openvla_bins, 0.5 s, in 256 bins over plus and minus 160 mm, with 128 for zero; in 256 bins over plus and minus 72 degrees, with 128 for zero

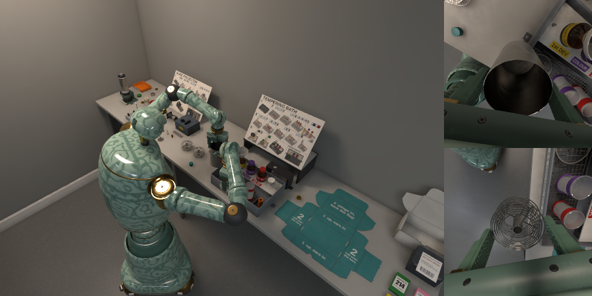R 34 169 1297, -1 76 66, 49 -57 66, 76. L -26 1 1505, -1 75 66, 91 28 -30, 86. Base. Camera 2008, 0 -76 -65

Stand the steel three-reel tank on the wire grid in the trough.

128 128 128 128 128 128 163 128 128 128 128 128 128 183 118 95 128
